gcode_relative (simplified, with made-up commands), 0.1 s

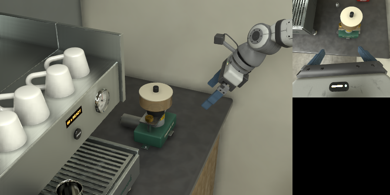R 464 -148 219, 57 0 -82, 2 -100 0, 110. Base. Camera 349 885 864, 24 -81 -54, -96 -28 0

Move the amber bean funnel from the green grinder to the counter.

M100 (base) 11.7 -0.4 -0.3
